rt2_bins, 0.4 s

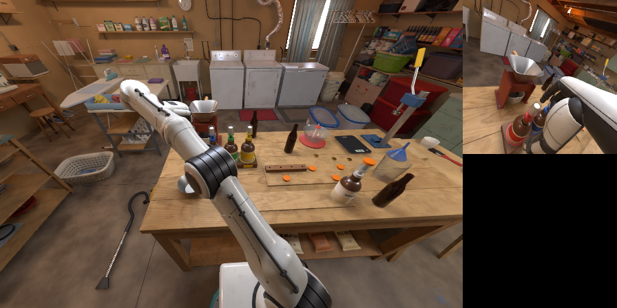R 736 377 316, 21 -1 -98, 69 -71 15, 67, tips 22 6 177, 22 127 178, 9 62 105, -14 57 94, -30 55 85. Base. Camera 26 154 747, 75 -4 -66, -5 -100 0

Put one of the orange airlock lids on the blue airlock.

0 127 124 135 128 128 126 129 128 128 128 128 128 128 128 128 128 128 128 128 128 128 128 128 128 128
